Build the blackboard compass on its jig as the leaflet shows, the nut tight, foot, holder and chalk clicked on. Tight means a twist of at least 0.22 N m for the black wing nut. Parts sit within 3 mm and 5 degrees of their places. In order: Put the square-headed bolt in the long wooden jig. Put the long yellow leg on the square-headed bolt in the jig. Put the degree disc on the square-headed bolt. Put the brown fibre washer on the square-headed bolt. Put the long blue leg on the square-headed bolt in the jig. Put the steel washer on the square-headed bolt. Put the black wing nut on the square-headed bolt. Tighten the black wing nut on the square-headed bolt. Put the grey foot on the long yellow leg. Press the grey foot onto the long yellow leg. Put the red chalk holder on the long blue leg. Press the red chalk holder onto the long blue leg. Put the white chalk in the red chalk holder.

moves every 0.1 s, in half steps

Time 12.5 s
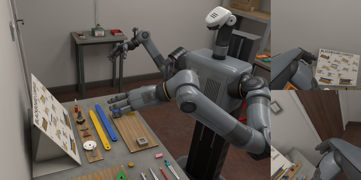C529 R483637585464554424422526556096t517487622i529606624m506607625r482607621e575674599 L501610419458564564583499556096t517513622i529394624m506393625r482393621e615631395

hold
R500496500 L500496500
R500488500e500488500 L500488500e500488500
R500478500e501478498 L500478500e500478500
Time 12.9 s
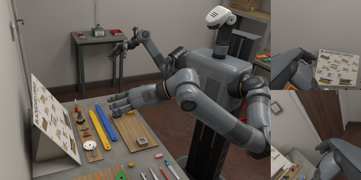C529 R483636585464554424422527556096t517487622i529606624m506607625r482607621e575673600 L501608419458564564583499556096t517513622i529394624m506393625r482393621e615630395

R500468500e501468498 L500468500e500468500
R500460500e499460502 L502460501e500460500
R500450500e498454506 L502450501e498454499
R502448501e495452507 L500448500e498452499
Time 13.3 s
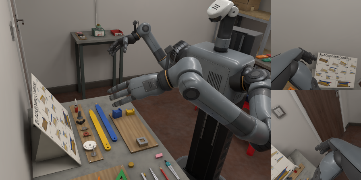C529 R483625585464554424422526556096t517487622i529606624m506607625r482607621e575665600 L502598419458564564583499556096t517513622i529394624m506393625r482393621e614622395

R502454501e499456504 L500454500e498456499
R500462500e501462498 L500464500e500462500
R500464500e501462496 L500464500e500462500
R500460500e501460498 L500460500e500460500
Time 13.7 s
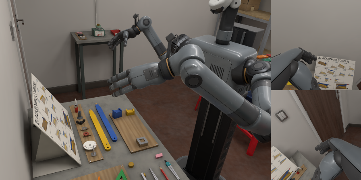C529 R483616585464554424422526556096t517487622i529606624m506607625r482607621e575656600 L501589419458564564583499556096t517513622i529394624m506393625r482393621e614613395

R500458500e500458500 L500456500e500458500
R500458500e499458502 L500456500e500458500
R500460500e500460500 L500462500e500460500
R500460500e501460498 L500462500e502460501
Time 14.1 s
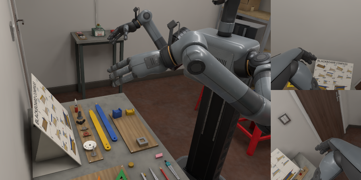C529 R483607585464554424422526556096t517487622i529606624m506607625r482607621e575646601 L501580419458564564583499556096t517513622i529394624m506393625r482393621e614603395

R500460500e501460498 L500460500e502460501
R500460500e501460498 L502460501e500460500
R500458500e500458500 L502458501e500458500
R500458500e500458500 L500458500e500458500
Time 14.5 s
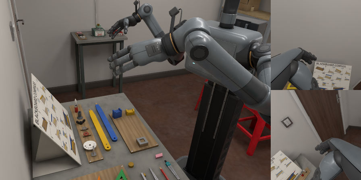C529 R483598585464554424422526556096t517487622i529606624m506607625r482607621e575637600 L502571419458564564583499556096t517513622i529394624m506393625r482393621e614594395

R500458500e500460500 L501458498e500458500
R500460500e500460500 L500460500e500460500
R500462500e503462499 L500462500e500460500
R502468501e505464493 L500468500e502464501
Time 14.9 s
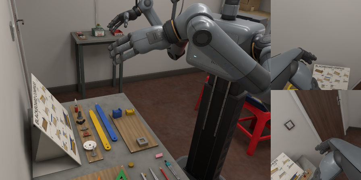C529 R483589585464554424422526556096t517487622i529606624m506607625r482607621e575628600 L501562419458564564583499556096t517513622i529394624m506393625r482393621e614585395

R502478501e507474492 L500478500e504474501
R501488498e504486495 L500488500
hold
hold
